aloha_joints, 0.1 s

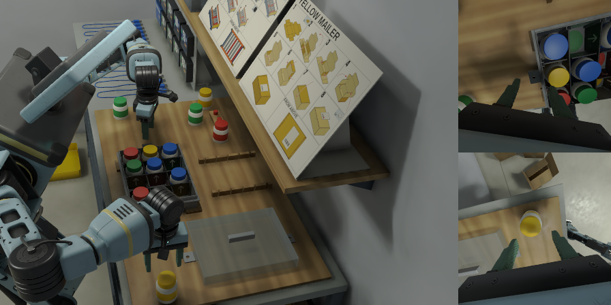R joints 140 59 -106 109 -78 90 -61, 478 -309 126, -1 0 -100, -94 -34 1, 67. L joints 125 64 -82 138 102 -97 -110, 349 251 128, 1 0 -100, -9 -100 0, 57. Torso joints 385. Base. Camera 600 -1199 1208, 1 78 -62, 100 4 8
[2.185, 1.113, -1.425, 2.404, 1.784, -1.694, -1.925, 0.52, 2.446, 1.021, -1.841, 1.901, -1.363, 1.567, -1.063, 0.61, 0.385, 0.000, 0.000, 0.000]

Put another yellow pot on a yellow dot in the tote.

[2.184, 1.113, -1.426, 2.404, 1.784, -1.694, -1.925, 0.52, 2.444, 1.031, -1.839, 1.881, -1.371, 1.576, -1.091, 0.61, 0.385, 0.000, 0.000, 0.000]
